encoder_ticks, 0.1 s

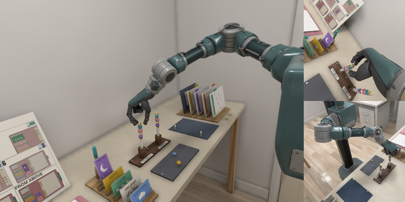R joints 114 34 -118 106 74 -46 55, 570 -18 165, 1 -1 -100, 89 45 0, 24, tips 15 27 124, 24 66 125, 6 66 125, -10 40 66, -21 39 59. Torso joints 611. Base. Camera 91 488 480, 60 -74 -32, -79 -61 -8
3348,2438,705,3255,2893,1527,2668,24,15,27,124,24,66,125,6,66,125,-10,40,66,-21,39,59,611,0,0,2048

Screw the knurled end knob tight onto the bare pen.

3320,2467,727,3204,3079,1603,2303,24,15,27,124,24,66,125,6,67,125,-10,40,66,-22,40,59,610,0,0,2048
